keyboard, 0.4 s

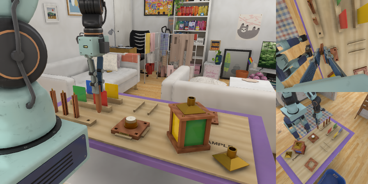R -149 231 682, 0 100 0, 42 0 91, 15. Base. Camera 406, 0 34 94, 100 0 0

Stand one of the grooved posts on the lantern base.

> d80 r6 s43 x15
